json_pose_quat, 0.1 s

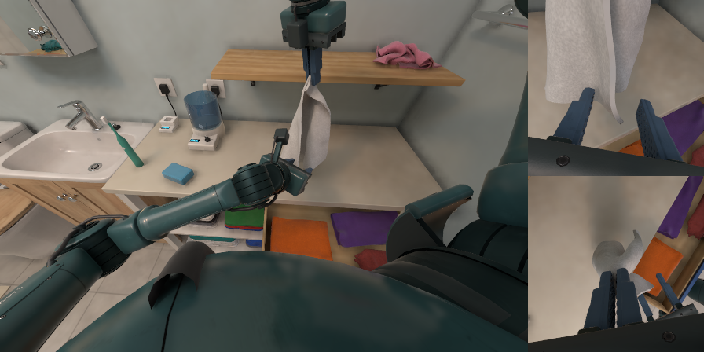R 465 -276 1250, 2 -28 -96, -95 -30 7, 4. L 383 -231 1057, 45 -75 -49, -86 -51 -1, 45. Base. Head -20 49. Camera 103 -27 1399, 62 -23 -75, -34 -94 0
{"right": {"position": [0.465, -0.276, 1.250], "rotation": [0.111, 0.802, -0.580, 0.091], "gripper": 0.004}, "left": {"position": [0.383, -0.231, 1.057], "rotation": [0.246, 0.748, -0.429, 0.443], "gripper": 0.045}, "base": [0.000, 0.000, 0.000], "head": [-0.350, 0.849]}

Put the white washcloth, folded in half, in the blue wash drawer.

{"right": {"rotation": [0.111, 0.801, -0.581, 0.091]}, "base": [0.000, 0.000, 0.001]}
